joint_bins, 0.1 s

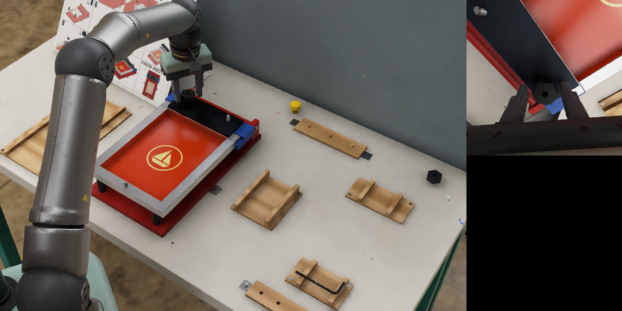R joints -62 47 -22 68 17 67 130, 451 498 105, 0 1 -100, -100 0 0, 44. Torso joints 498. Base. Camera 78 -660 1121, 27 65 -71, 92 -39 0

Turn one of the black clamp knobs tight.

134 128 138 127 121 128 89 102 128 128 128 128
